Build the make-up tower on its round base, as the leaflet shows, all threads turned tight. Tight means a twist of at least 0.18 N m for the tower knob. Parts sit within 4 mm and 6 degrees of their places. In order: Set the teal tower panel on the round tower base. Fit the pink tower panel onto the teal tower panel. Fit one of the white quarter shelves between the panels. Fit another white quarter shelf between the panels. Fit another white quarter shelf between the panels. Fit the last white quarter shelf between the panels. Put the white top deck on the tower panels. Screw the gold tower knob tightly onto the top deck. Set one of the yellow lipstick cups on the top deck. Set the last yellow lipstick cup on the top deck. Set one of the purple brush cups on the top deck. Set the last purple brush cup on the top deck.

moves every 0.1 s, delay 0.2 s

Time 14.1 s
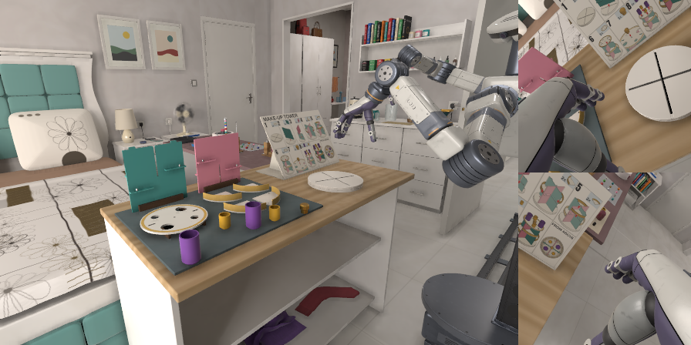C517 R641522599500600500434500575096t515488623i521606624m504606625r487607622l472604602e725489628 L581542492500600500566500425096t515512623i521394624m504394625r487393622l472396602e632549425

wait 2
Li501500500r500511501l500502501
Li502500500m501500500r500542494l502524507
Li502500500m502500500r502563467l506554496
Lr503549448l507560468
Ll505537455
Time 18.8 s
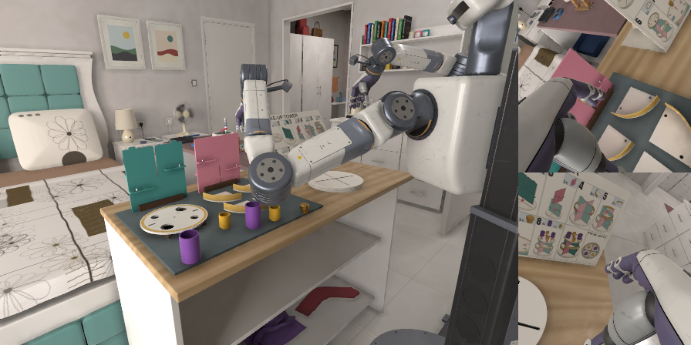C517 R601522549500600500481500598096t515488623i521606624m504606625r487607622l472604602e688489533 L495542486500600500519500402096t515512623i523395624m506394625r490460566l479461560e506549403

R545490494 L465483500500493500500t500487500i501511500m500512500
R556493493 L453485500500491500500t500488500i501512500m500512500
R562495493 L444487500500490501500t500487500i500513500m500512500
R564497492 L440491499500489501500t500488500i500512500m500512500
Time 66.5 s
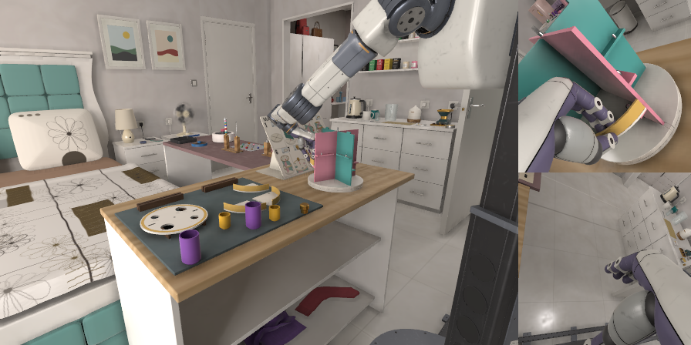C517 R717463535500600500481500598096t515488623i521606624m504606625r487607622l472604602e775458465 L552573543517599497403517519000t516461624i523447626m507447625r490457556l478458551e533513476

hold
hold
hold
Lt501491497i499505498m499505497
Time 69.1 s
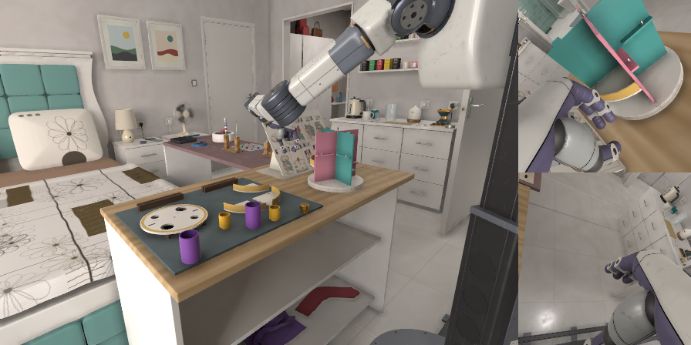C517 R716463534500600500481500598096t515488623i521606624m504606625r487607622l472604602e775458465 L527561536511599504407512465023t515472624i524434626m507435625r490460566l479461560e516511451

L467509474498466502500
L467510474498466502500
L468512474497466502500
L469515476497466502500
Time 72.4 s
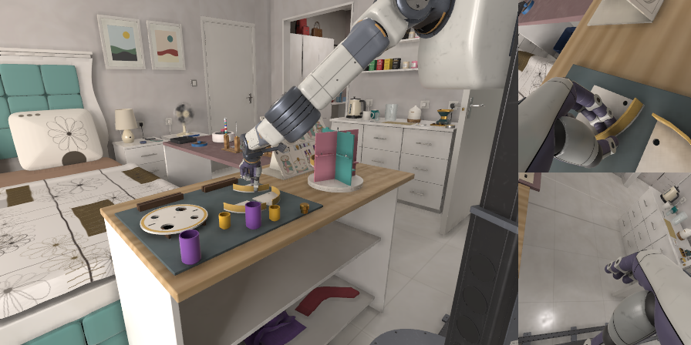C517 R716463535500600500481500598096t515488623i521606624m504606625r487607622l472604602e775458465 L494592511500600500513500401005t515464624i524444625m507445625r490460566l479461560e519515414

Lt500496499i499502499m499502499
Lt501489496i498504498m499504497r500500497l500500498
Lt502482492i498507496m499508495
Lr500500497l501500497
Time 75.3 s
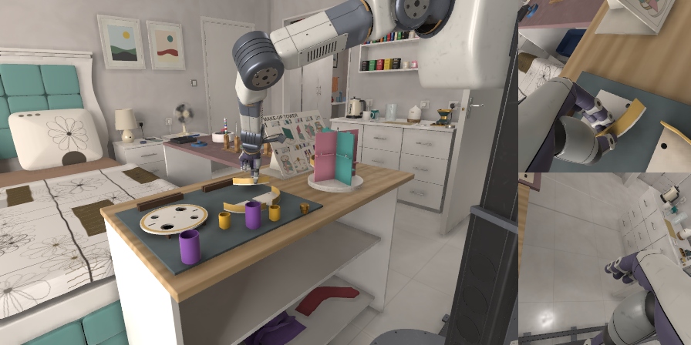C517 R716463535500600500481500598096t515488623i521606624m504606625r487607622l472604602e775458465 L494584511500600500513500401000t515461624i523448626m507448626r490458556l478458551e500486422

Le496489509
hold
Le497491508
hold
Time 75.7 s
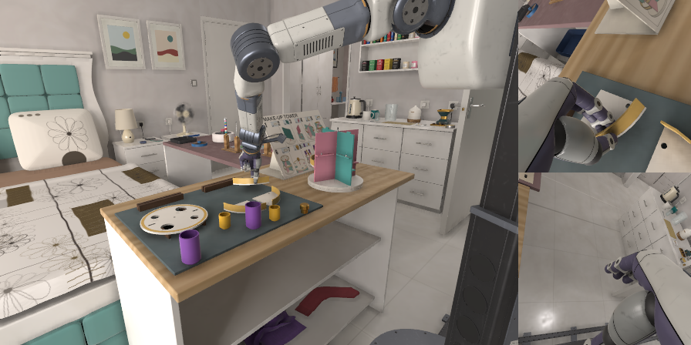C517 R716463535500600500481500598096t515488623i521606624m504606625r487607622l472604602e775458465 L494584511500600500513500401000t515461624i523448626m507448626r490458556l478458551e498481425

Le498492507
Le498492508
hold
Le498492508
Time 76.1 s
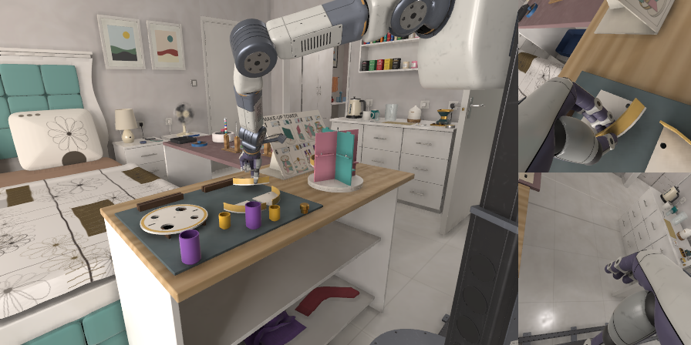C517 R716463535500600500481500598096t515488623i521606624m504606625r487607622l472604602e775458465 L495584511500600500513500401000t515461624i523448626m507448626r490458556l478458551e498479428

L500499499
L500489500500498500500
L502480499500496500500t501483494i499508497m498510495r500499500
L504467501501494500500
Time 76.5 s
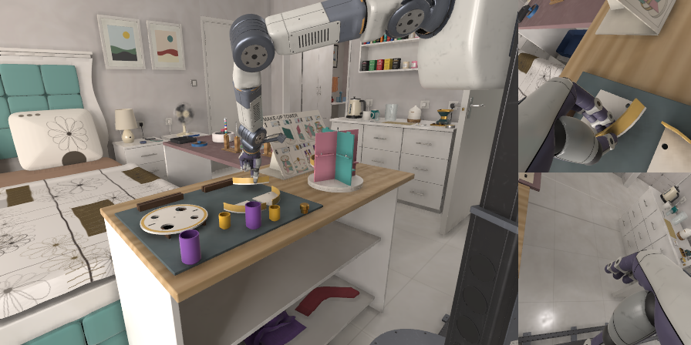C517 R716463535500600500481500598096t515488623i521606624m504606625r487607622l472604602e775459465 L494583511500600500513500401000t515461624i523448626m507448626r490458556l478458551e497476431

L508458500501492500500
L514449501501490501500
L521446502501488501500
L530447504502488501500
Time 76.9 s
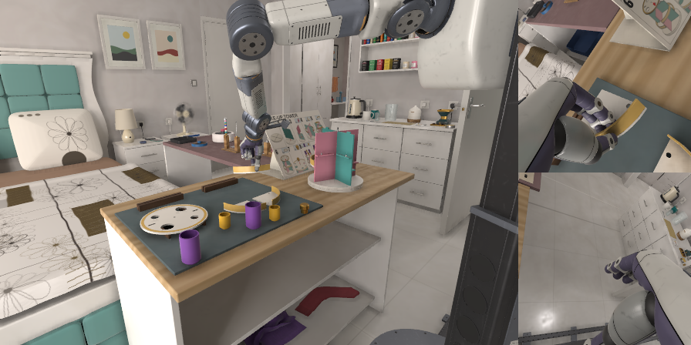C517 R716463535500600500481500598096t515488623i521606624m504606625r487607622l472604602e775459465 L496569511500600501522501403000t515461624i524448626m507447626r490457556l478458551e496469425

L536450504502488500500
L543455505501488500500
L547460505501488501500
L551467506501488501500
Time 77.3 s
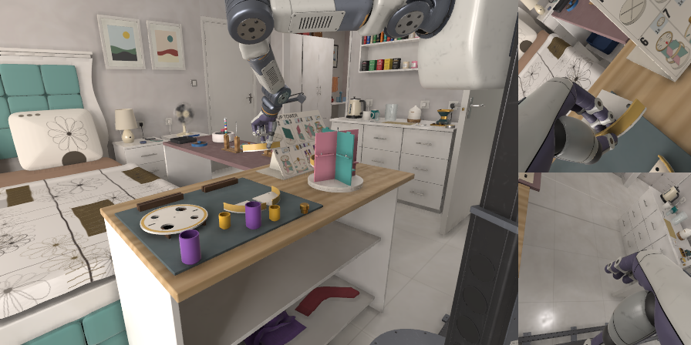C517 R717463535500600500481500598096t515488623i521606624m504606625r487607622l472604602e775459465 L509549512498600503538504408000t515461624i525448626m507447626r490457556l478458551e496462419

L553471506501488501500
L556475506501488501500e500522543
L558478506501488501500
L559481507501488501500
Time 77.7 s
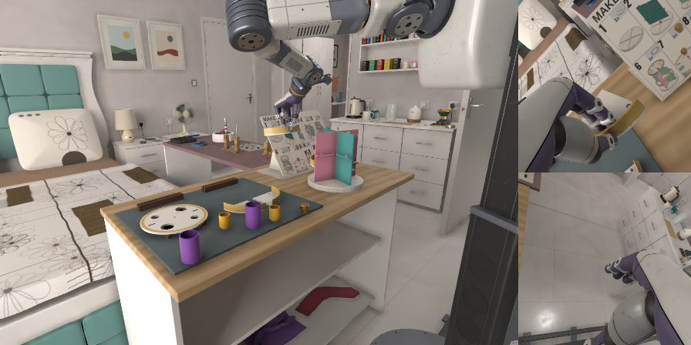C517 R716463534500600500481500598096t515488623i521606624m504606625r487607622l472604602e775459465 L530535514496600505553506416000t515461624i525448626m507447626r490457556l478458551e496466425

L559486507500488501500e519533576
L553489506500489501500e524528573
L545492505500491502500
L540495504500492501500e528511558
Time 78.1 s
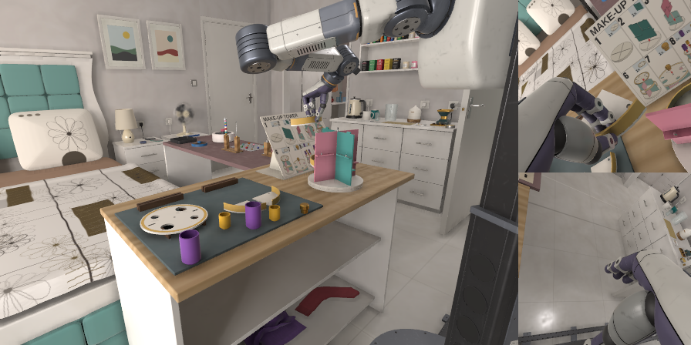C517 R716463535500600500481500598096t515488623i521606624m504606625r487607622l472604602e775458465 L553528517494600506567508426000t515461624i525448626m507447626r490457556l478458551e499477449

L539496504500493500500e529480563
L537497504500493501500e529457565
L534497505500493502500e534452560
L537499505499492501500e544460555
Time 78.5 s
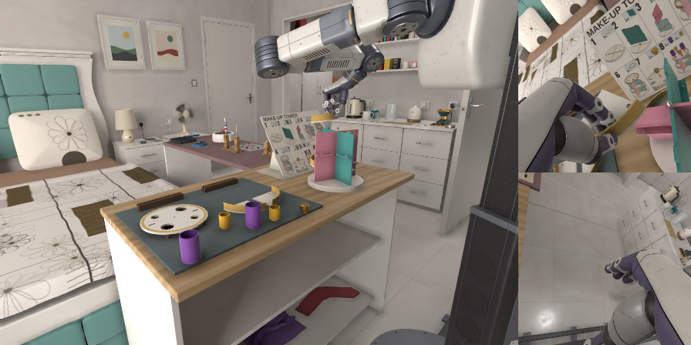C517 R716463534500600500481500598096t515488623i521606624m504606625r487607622l472604602e775458465 L569525518493600506574509434000t515461624i525448626m507447626r490457556l478458551e510480474

L547501505500490501500e559464557
L557505505500489501500e573474555
L561511506500488501500e578488546
L560519506500488501500e578498535
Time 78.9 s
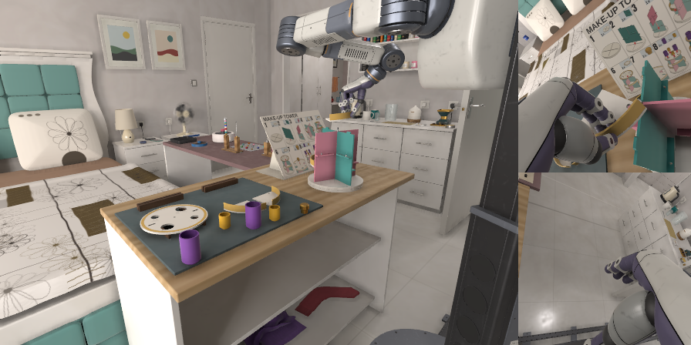C517 R716463535500600500481500598096t515488623i521606624m504606625r487607622l472604602e775459465 L586526520490599506581512443000t515461624i525448626m507447626r490457556l478458551e528463498

L555529506501488501500e571514524
L548537505501488501500e561528514
L539546504500488501500e549540506
L529553503500488501500e538549498
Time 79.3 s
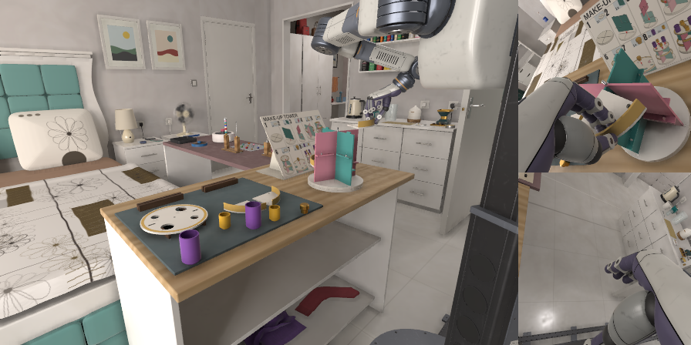C517 R717463535500600500481500598096t515488623i521606624m504606625r487607622l472604602e775458465 L609535523487599504590514458000t515461624i525448626m507447626r490457556l478458551e559462513

L519558502501488501500e527556491
L508556503501489501500e516553486
L490546507500492501500e496541486
L475533511500496500500e481529488
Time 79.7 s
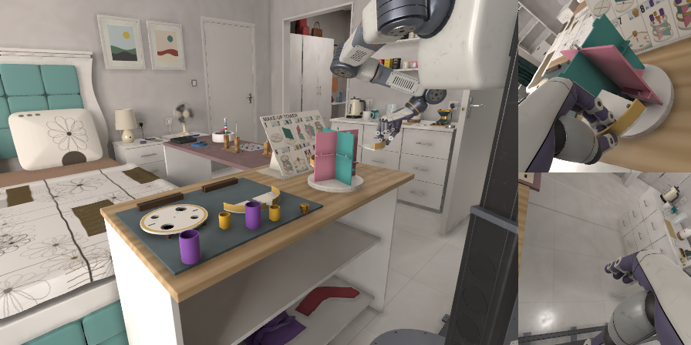C517 R717463535500600500481500598096t515488623i521606624m504606625r487607622l472604602e775458465 L620556524484599502595516474000t515461624i525448626m507447626r490457556l478458551e576480513

L467520514t502484493i497508496m499511493
L469511513
L477505510
L485502506
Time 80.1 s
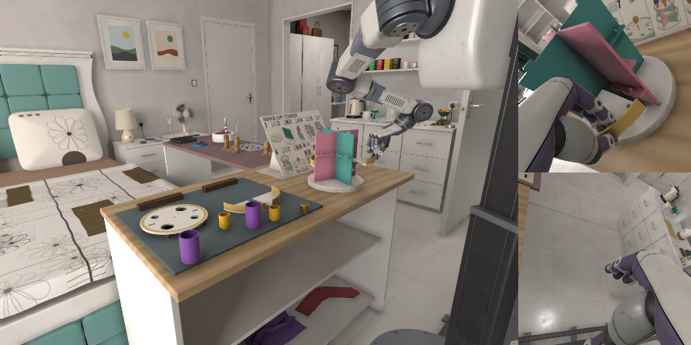C517 R716463535500600500481500598096t515488623i521606624m504606625r487607622l472604602e775459465 L610568528483599501596516479000t515461624i524448625m507448625r490457556l478458551e571493509

L493501503
hold
hold
L496501502
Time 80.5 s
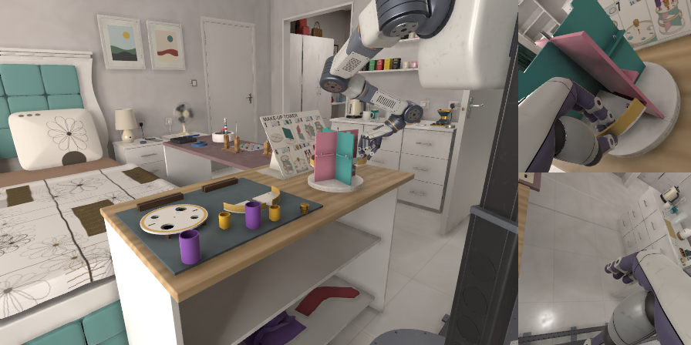C517 R717463535500600500481500598096t515488623i521606624m504606625r487607622l472604602e775459465 L605569531484599501596516479000t515462624i523448625m508448625r490457556l478458551e566492508

L492503504
L490503504
L493503503
L497503501
L499503500
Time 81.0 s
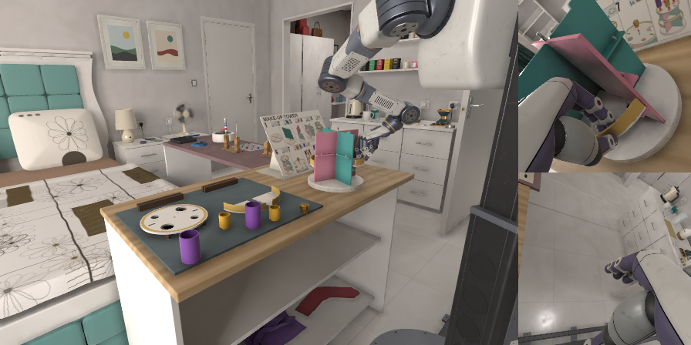C517 R716463535500600500481500598096t515488623i521606624m504606625r487607622l472604602e775459465 L602570532484599501596516479000t515462624i523448625m508448625r490457556l478458551e564492508

L500503500
L500504501
L500504500
L500503500
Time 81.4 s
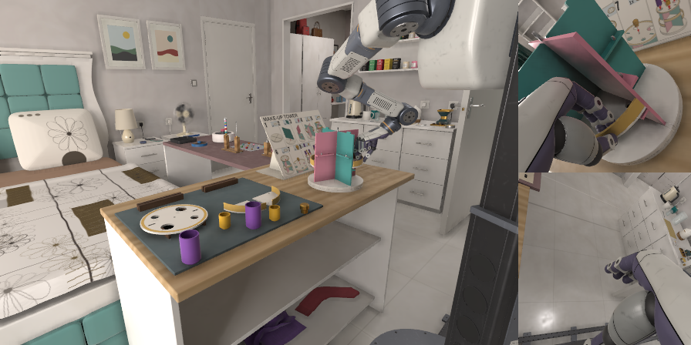C517 R717463535500600500481500598096t515488623i521606624m504606625r487607622l472604602e775459465 L602571532484599501596516479000t515462624i523448625m508448625r490457556l478458551e563492508

L500502500
L500502500
hold
hold
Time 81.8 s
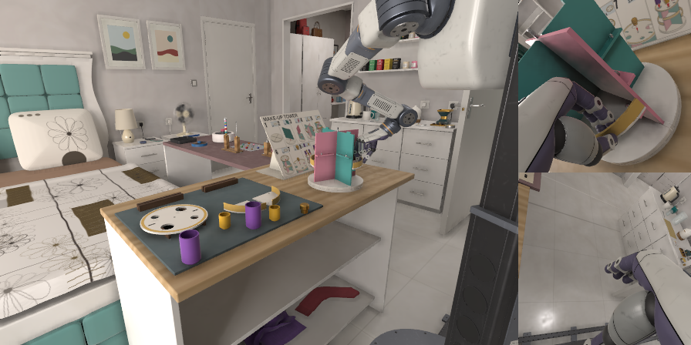C517 R716463535500600500481500598096t515488623i521606624m504606625r487607622l472604602e775459465 L601573532484599501596516479000t515462624i523448625m508448625r490457556l478458551e564493507

L500500500
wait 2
Lt501491498i499504499m499505498
Lt499500500i500501500m500501500
Lt500502500i500498500m500498500
Lt500504499i500496499m500496499
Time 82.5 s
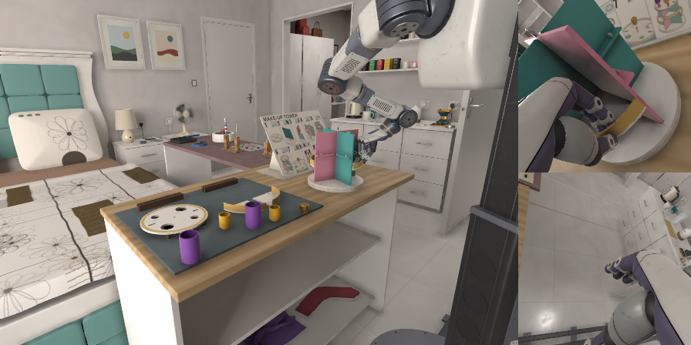C517 R716463535500600500481500598096t515488623i521606624m504606625r487607622l472604602e775459465 L601573532484599501596516479000t515462624i523448625m508448625r490457556l478458551e564493507

Lt500510500i501488500m500486500r500501502l500501501
Lt500511500i500488500m499487500r500500504l501502505
Lt500505500m499492500r500501504l500501504
Lm499498500r500503504l501502504
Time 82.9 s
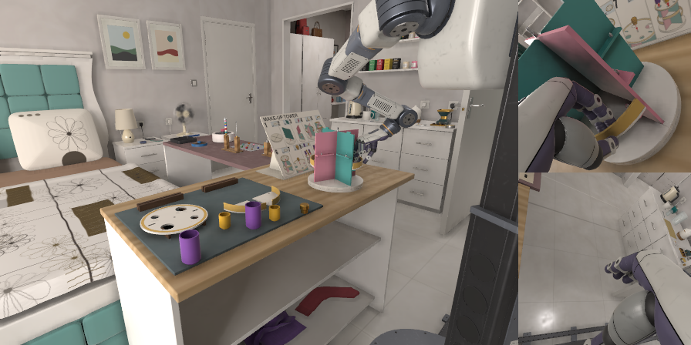C517 R716463535500600500481500598096t515488623i521606624m504606625r487607622l472604602e775459465 L601573532484599501596516479010t515467624i524443625m508442625r490457556l478459551e564493507

L500496500t500499500m499500500r500502504l500501504
L501488500r500501505l500501504
L507481498
L517480493e509492505
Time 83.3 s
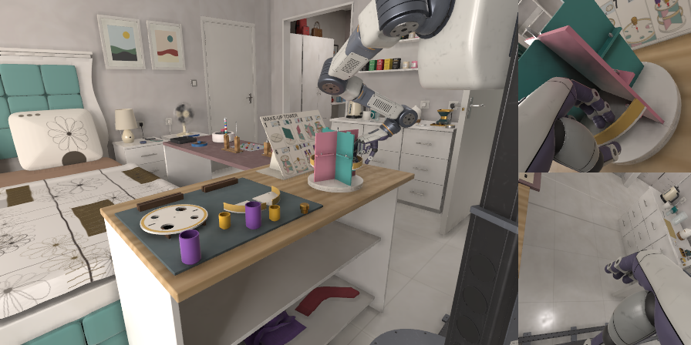C517 R716463535500600500481500598096t515488623i521606624m504606625r487607622l472604602e775459465 L601573532484599501596516479024t515473624i524434625m507434625r490460562l479461557e564493507

L523476490e513491506
L523468491e513481509
L516458494e510466513
L508450497e505450515
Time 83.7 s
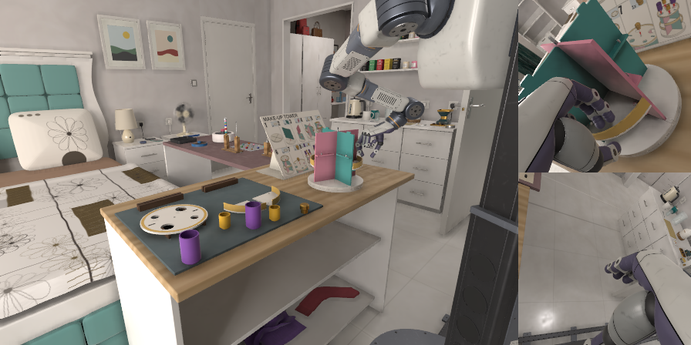C517 R716463535500600500481500598096t515488623i521606624m504606625r487607622l472604602e775458465 L607565530484599501596516479024t515473624i524434625m506434625r490460566l478461559e566490509

L502449499e500449512
L500452500e500453508
L500460500e498462504
L500467500e498469502
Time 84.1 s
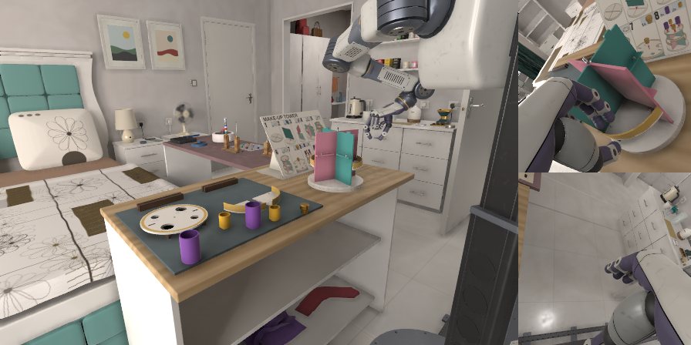C517 R717463535500600500481500598096t515488623i521606624m504606625r487607622l472604602e775459465 L611546528484599502596516479024t515473624i524434625m506434625r490460566l478461559e569473514

L500478500e498479501
L500490500e500488501
hold
hold
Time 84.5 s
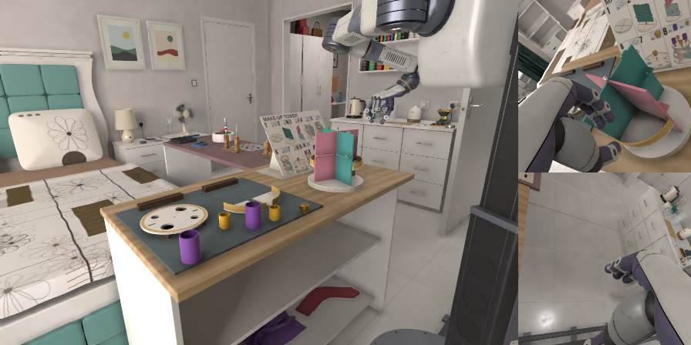C517 R717463534500600500481500598096t515488623i521606624m504606625r487607622l472604602e775458464 L611532528484599502596516479024t515473624i524434625m506434625r490460566l478461559e568461515

hold
B500500501
B501498509
B503495525
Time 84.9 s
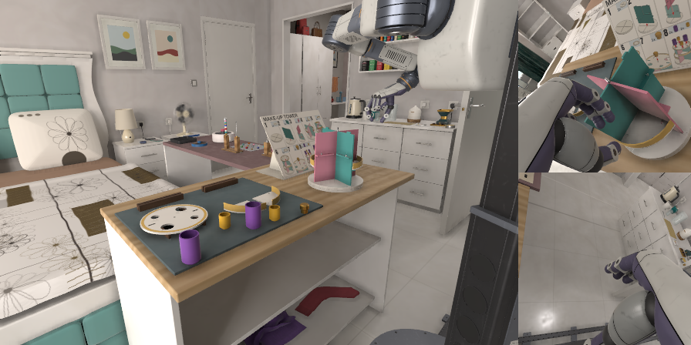C517 R716463535500600500481500598096t515488623i521606624m504606625r487607622l472604602e775459465 L611532528484599501596516479024t515473624i524434625m506434625r490460566l478461559e569459515

B504492542
B505490555
B506489563
B506487567
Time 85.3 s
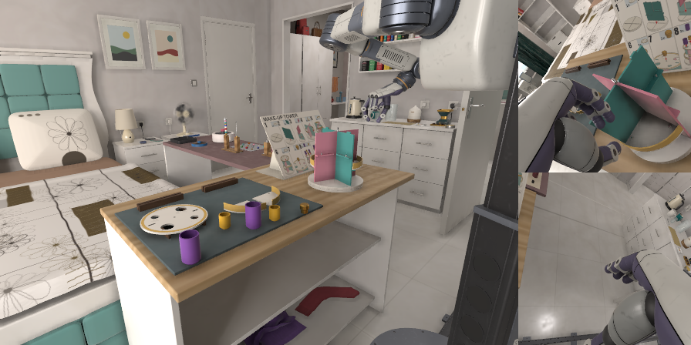C517 R711463540500600500474500597096t515488623i521606624m504606625r487607622l472604602e774459476 L606532527483599500598516486024t515473624i524434625m506434625r490460566l478461559e564460512

B505487564
B503489555
L501500499500500500500 B502492542
B502495526
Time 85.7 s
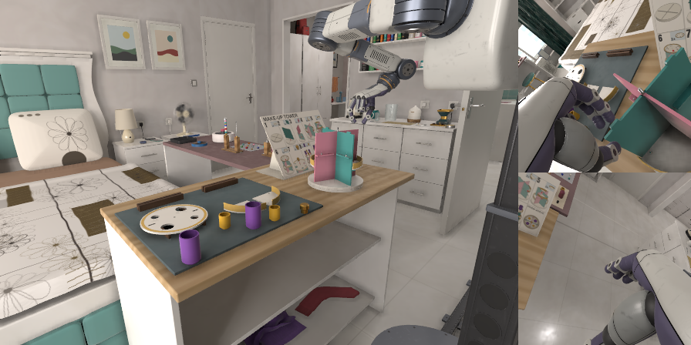C517 R691463556500600500456500590096t515488623i521606624m504606625r487607622l472604602e766459504 L591532523484599497599516505024t515473624i524434625m506434625r490460566l478461559e554460499

hold
hold
hold
L501499500
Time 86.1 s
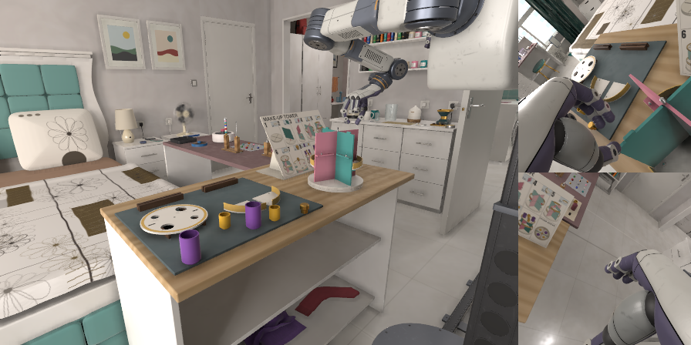C517 R682463562500600500448500586096t515488623i521606624m504606625r487607622l472604602e761459516 L585532519485599496598516513024t515473624i524434625m506434625r490460566l478461559e550460493

hold
hold
hold
hold
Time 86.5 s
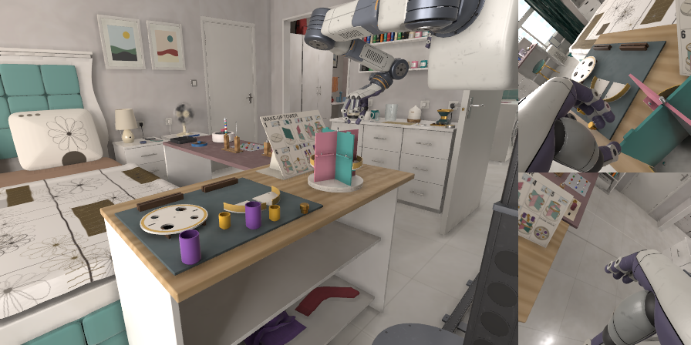C517 R683463561500600500449500586096t515488623i521606624m504606625r487607622l472604602e761459516 L586532519484599496598516513024t515473624i524434625m506434625r490460566l478461559e550460493

hold
L492497497e495490497
L482495494500500499500e489477493
L468499490501500498500e482467487
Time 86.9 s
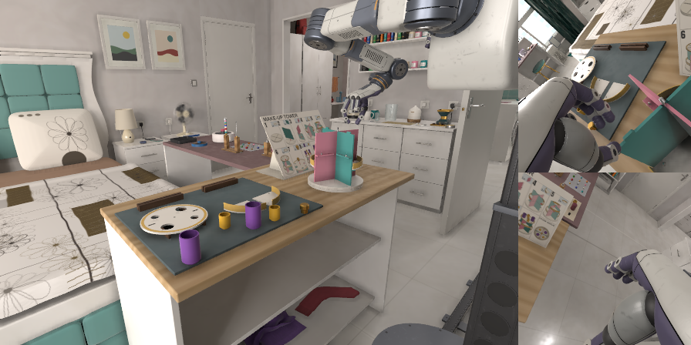C517 R682463561500600500448500586096t515488623i521606624m504606625r487607622l472604602e761459516 L586532520484599496598516513024t515473624i524434625m506434625r490460566l478461559e550460493

L457507486e472475480
L448516482500499497500e463491473
L443521480500499497500
L441523480501499497500e454508460
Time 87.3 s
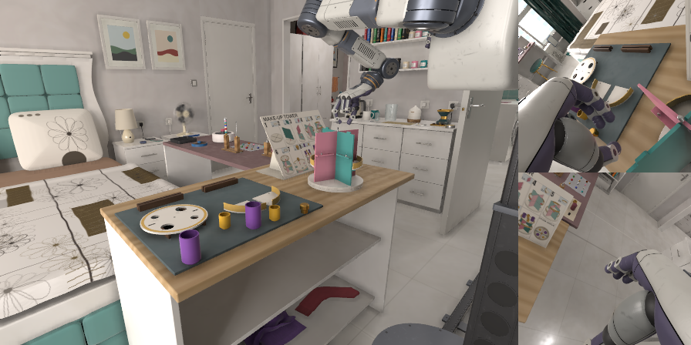C517 R683463561500600500448500586096t515488623i521606624m504606625r487607622l472604602e761459516 L574532516486599497598514513024t515473624i524434625m506434625r490460566l478461559e543450488

L441525480501500497500
L442528480501500497500e460516454
L443530481501500497500e464525451
Re498502503 L447534482501499497500e467535448
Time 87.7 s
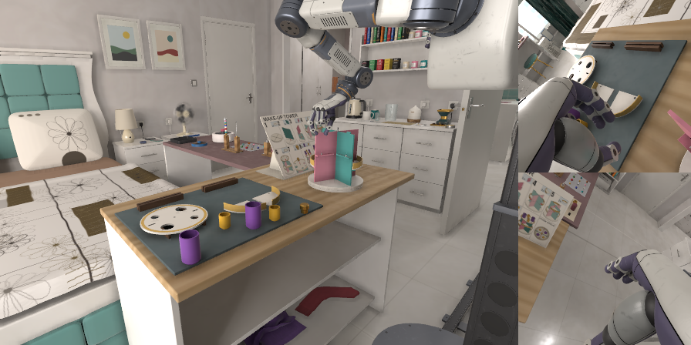C517 R682463561500600500448500586096t515488623i521606624m504606625r487607622l472604602e761459516 L551541508491600497599510514024t515473624i524434625m506434625r490460566l478461559e525452473

L449538483501499497500e474540448
L453543484501499498500e483538456
L459547486501500498500e491536465
L471547490502500498500e497531478
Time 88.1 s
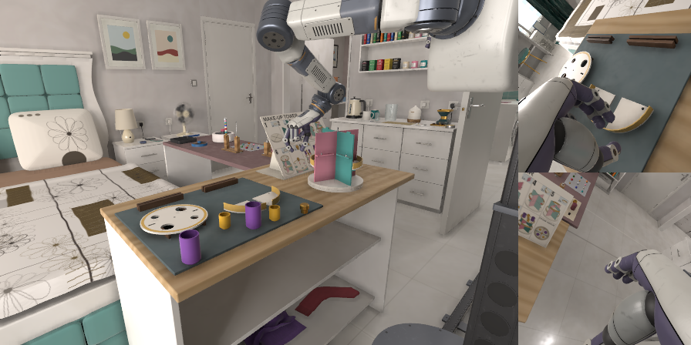C517 R682463561500600500449500586096t515488623i521606624m504606625r487607622l472604602e761459516 L530555501496600498599505515024t515473624i524434625m506434625r490460566l478461559e512464453

L481543495502500498500
L491536498
L496527500500500499500
L499515500
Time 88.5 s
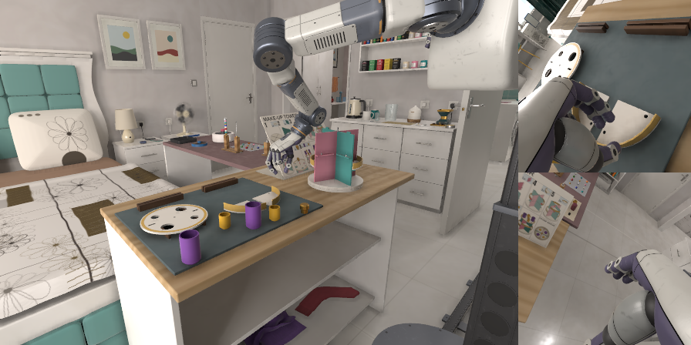C517 R682463561500600500448500586096t515488623i521606624m504606625r487607622l472604602e761459516 L517573497499600500599501515024t515473624i524434625m506434625r490460566l478461559e510477443

hold
hold
hold
hold
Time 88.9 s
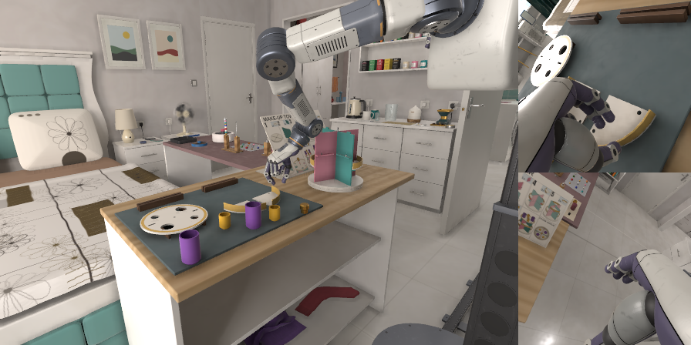C517 R682463561500600500448500586096t515488623i521606624m504606625r487607622l472604602e761459516 L515580496500600499599500515024t515473624i524434625m506434625r490460566l478461559e511481443

L500507501
L500514502
L500520501
L500521501
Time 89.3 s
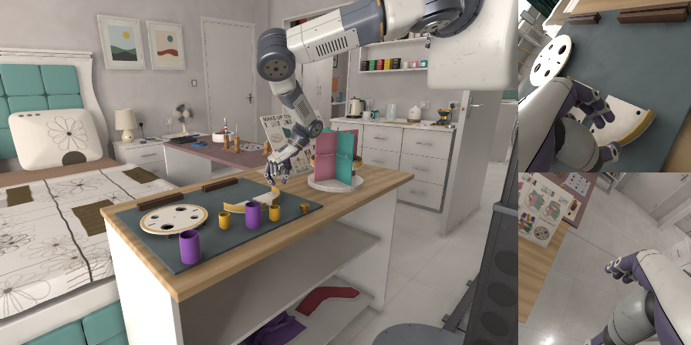C517 R682463561500600500448500586096t515488623i521606624m504606625r487607622l472604602e761459516 L515582497500600500599500515024t515473624i524434625m506434625r490460566l478461559e511481444

L500519500501499500500e505509506
L501515500
L500510500
L500506500
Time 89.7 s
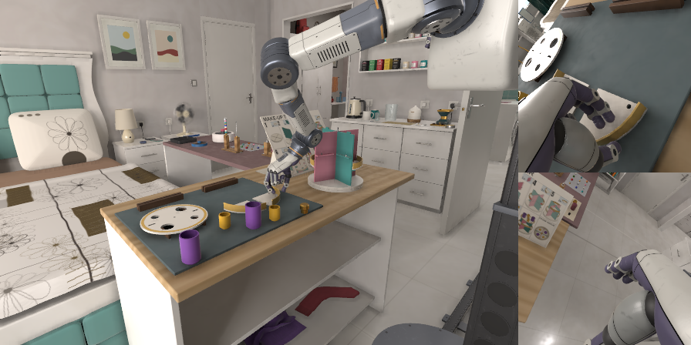C517 R682463561500600500448500586096t515488623i521606624m504606625r487607622l472604602e761459516 L515590497500600500599500516024t515473624i524434625m506434625r490460566l478461559e514486446

hold
hold
Lt500497500i500503500m500505500
hold
Lt500497500i500504500m500505500
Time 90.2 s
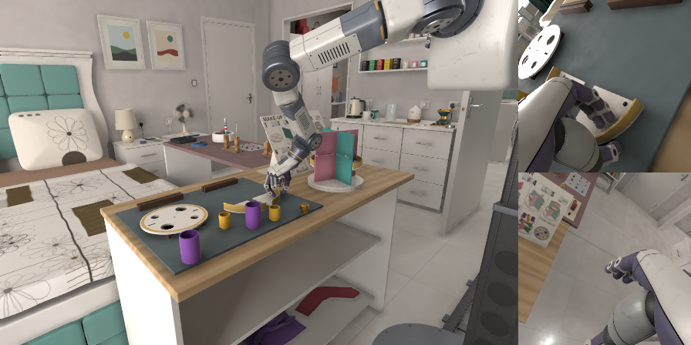C517 R682463561500600500448500586096t515488623i521606624m504606625r487607622l472604602e761459516 L515592497500600500599500516024t515473624i524434625m506434625r490460566l478461559e514488447

Lt500497500i500504500m500505500
Li500504500m500505500
Lt500497500i500504500m500505500
Lt500497500i500504500m500505500
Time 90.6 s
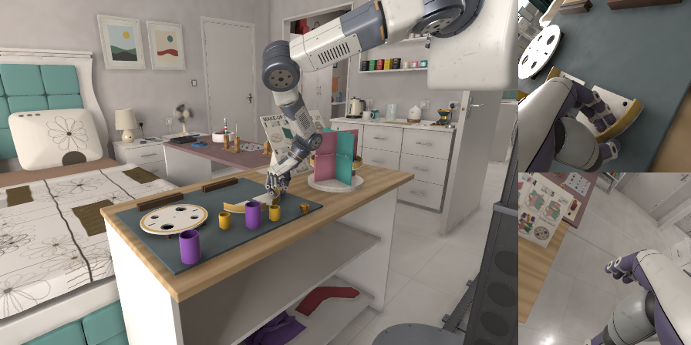C517 R682463561500600500448500586096t515488623i521606624m504606625r487607622l472604602e761459516 L516592497500600500599500516015t515469624i524438625m506440625r490460566l478461559e514488447

Lt500497500i500504500m500505500
Lt500497500i500504500m500505500
Lt500497500i500504500
Lt500497500i500504500m500500499
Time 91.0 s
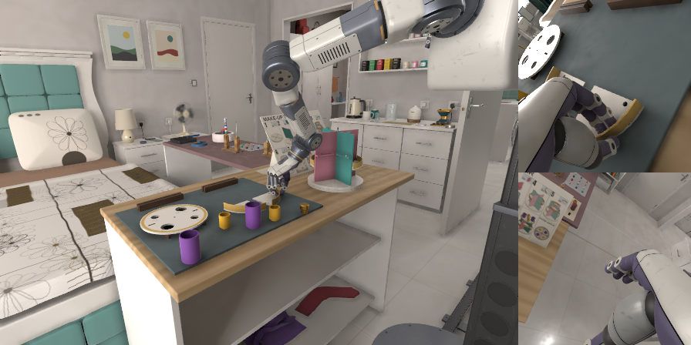C517 R682463561500600500448500586096t515488623i521606624m504606625r487607622l472604602e761459516 L515592497500600500599500516005t515465624i524443625m506446626r490460566l478461559e514488447

Li500501500m500503499
Lt501491497i499503498m499506497r500500498l501499499
Lt501485494i498506497m499510495r500500497l501499497
Lt501483494i498507497m499510495r500500497
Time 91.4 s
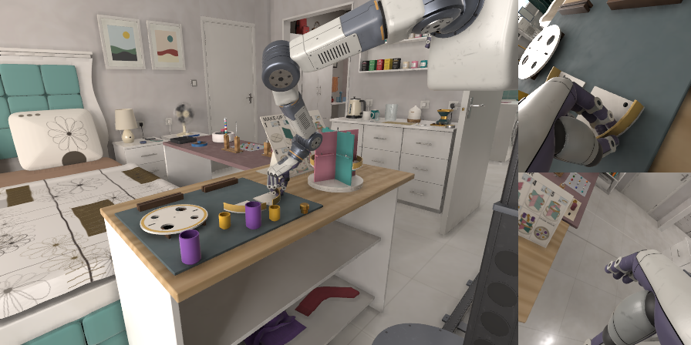C517 R682463561500600500448500586096t515488623i521606624m504606625r487607622l472604602e761459516 L515592497500600500599500516002t515464624i524447625m507448626r490460566l478461559e514488447

L500497500m499510495r500500497l501500498
L500494500t501484494r500500497l500500498
L500490500r500500497l500500498
L500487499r500500497l500500498
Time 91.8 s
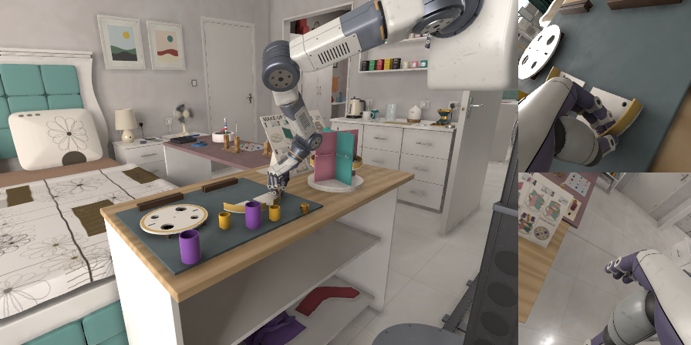C517 R682463561500600500448500586096t515488623i521606624m504606625r487607622l472604602e761459516 L516592497500600500599500516000t516462624i523448625m507449625r490460562l479460556e514487447

L500484500r500499497l500499498
L500483500
L500489500
Lr499499499l500499498
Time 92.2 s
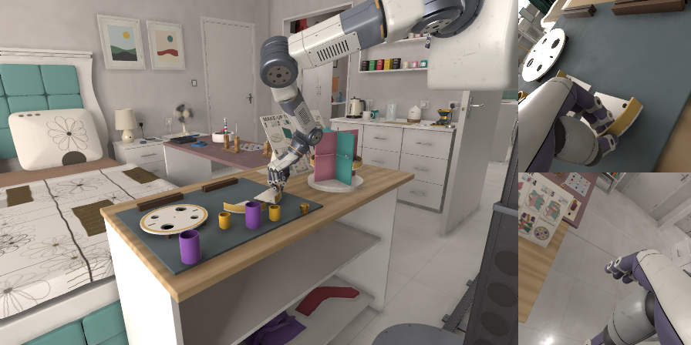C517 R682463561500600500448500586096t515488623i521606624m504606625r487607622l472604602e761459516 L516587497500600500599500516000t516462624i523448625m506449625r490460558l479460553e513485445

hold
hold
L500495500500504500500r500499499
L501490500499509500500e496489497
